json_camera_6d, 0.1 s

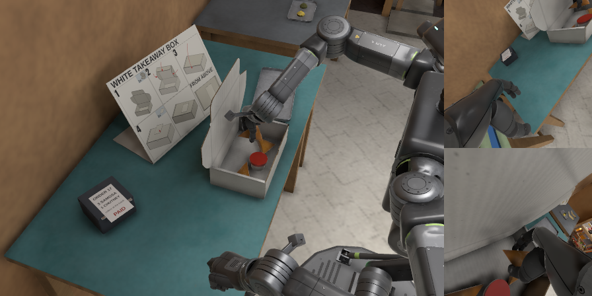R 89 -49 1402, 1 69 72, -23 -70 67, 33, tips 15 19 124, 24 63 126, 6 72 125, -10 43 56, -22 42 51. L 27 302 961, 1 69 72, 75 48 -46, 67, tips 15 -6 124, 24 -88 126, 7 -88 126, -10 -40 66, -21 -39 60. Base. Camera 1065, -1 -69 -72
{"right": {"position": [0.089, -0.049, 1.402], "rotation": [-0.974, 0.173, -0.146, -0.226, -0.703, 0.674], "gripper": 0.033, "thumb": [0.015, 0.019, 0.124], "index": [0.024, 0.063, 0.126], "middle": [0.006, 0.072, 0.125], "ring": [-0.010, 0.043, 0.056], "little": [-0.022, 0.042, 0.051]}, "left": {"position": [0.027, 0.302, 0.961], "rotation": [0.666, -0.542, 0.513, 0.746, 0.477, -0.464], "gripper": 0.067, "thumb": [0.015, -0.006, 0.124], "index": [0.024, -0.088, 0.126], "middle": [0.007, -0.088, 0.126], "ring": [-0.010, -0.040, 0.066], "little": [-0.021, -0.039, 0.060]}, "base": [0.000, 0.000, 0.000]}

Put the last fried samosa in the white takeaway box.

{"right": {"position": [0.080, -0.025, 1.409], "rotation": [-0.986, 0.125, -0.109, -0.166, -0.714, 0.680], "gripper": 0.018, "thumb": [0.016, 0.032, 0.122], "index": [0.023, 0.056, 0.124], "middle": [0.006, 0.066, 0.124], "ring": [-0.010, 0.043, 0.056], "little": [-0.022, 0.042, 0.051]}, "left": {"position": [0.026, 0.302, 0.961], "rotation": [0.665, -0.541, 0.514, 0.747, 0.477, -0.464], "gripper": 0.067, "thumb": [0.015, -0.005, 0.124], "index": [0.024, -0.088, 0.126], "middle": [0.007, -0.087, 0.126], "ring": [-0.010, -0.040, 0.065], "little": [-0.022, -0.039, 0.059]}, "base": [0.000, 0.000, 0.000]}
